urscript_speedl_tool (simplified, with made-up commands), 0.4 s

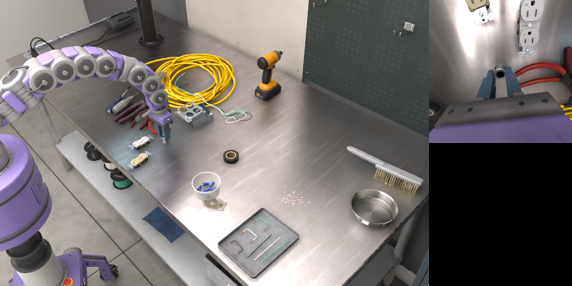R -283 1136 1329, 1 100 0, -71 1 71, 25. Base. Camera 1178, -4 67 74, 100 7 0

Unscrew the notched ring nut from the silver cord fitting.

speedl(in_tool([0.000, 0.000, 0.000, -0.02, -0.02, -1.99]), a=5)
rq_move(254)
set_base([0.000, 0.000, 0.000])
